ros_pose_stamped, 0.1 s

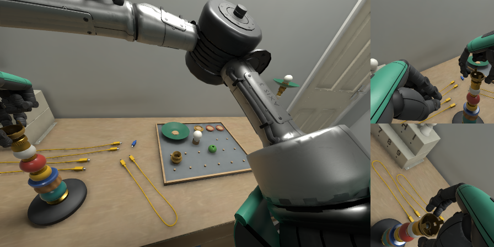R 527 46 269, -1 -2 -100, 99 -13 -1, 42, tips 15 18 124, 25 75 126, 6 75 126, -10 41 58, -22 40 53. L 565 209 318, -23 -57 -79, -73 63 -25, 0, tips 14 -43 124, 22 -52 126, 4 -52 125, -12 -51 122, -28 -53 109. Base. Head -41 24. Camera 174 -60 471, 58 -60 -56, -64 -76 15
right_pose: {position: {x: 0.5268, y: 0.0456, z: 0.2692}, orientation: {x: 0.751, y: 0.660, z: -0.010, w: 0.003}}
right_gripper: {position: 0.0424}
right_thumb: {thumb_x: 0.0150, thumb_y: 0.0180, thumb_z: 0.1245}
right_index: {index_x: 0.0245, index_y: 0.0755, index_z: 0.1256}
right_middle: {middle_x: 0.0062, middle_y: 0.0752, middle_z: 0.1255}
right_ring: {ring_x: -0.0100, ring_y: 0.0411, ring_z: 0.0581}
right_little: {little_x: -0.0217, little_y: 0.0404, little_z: 0.0527}
left_pose: {position: {x: 0.5646, y: 0.2089, z: 0.3177}, orientation: {x: 0.358, y: -0.875, z: 0.235, w: 0.227}}
left_gripper: {position: 0.0000}
left_thumb: {thumb_x: 0.0141, thumb_y: -0.0426, thumb_z: 0.1243}
left_index: {index_x: 0.0215, index_y: -0.0518, index_z: 0.1261}
left_middle: {middle_x: 0.0037, middle_y: -0.0518, middle_z: 0.1250}
left_ring: {ring_x: -0.0124, ring_y: -0.0510, ring_z: 0.1218}
left_little: {little_x: -0.0280, little_y: -0.0531, little_z: 0.1094}
base: {forward: 0.0000, left: 0.0000, turn_left: 0.000}
head: {pan: -0.714, tilt: 0.418}

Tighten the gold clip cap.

right_pose: {position: {x: 0.5267, y: 0.0450, z: 0.2698}, orientation: {x: 0.551, y: 0.834, z: -0.010, w: 0.001}}
right_gripper: {position: 0.0434}
right_thumb: {thumb_x: 0.0154, thumb_y: 0.0178, thumb_z: 0.1244}
right_index: {index_x: 0.0235, index_y: 0.0762, index_z: 0.1256}
right_middle: {middle_x: 0.0062, middle_y: 0.0760, middle_z: 0.1255}
right_ring: {ring_x: -0.0100, ring_y: 0.0401, ring_z: 0.0621}
right_little: {little_x: -0.0211, little_y: 0.0393, little_z: 0.0563}
left_pose: {position: {x: 0.5648, y: 0.2087, z: 0.3173}, orientation: {x: 0.358, y: -0.875, z: 0.235, w: 0.227}}
left_thumb: {thumb_x: 0.0151, thumb_y: -0.0464, thumb_z: 0.1233}
left_index: {index_x: 0.0209, index_y: -0.0482, index_z: 0.1247}
left_middle: {middle_x: 0.0037, middle_y: -0.0519, middle_z: 0.1248}
left_ring: {ring_x: -0.0124, ring_y: -0.0519, ring_z: 0.1218}
left_little: {little_x: -0.0279, little_y: -0.0531, little_z: 0.1094}
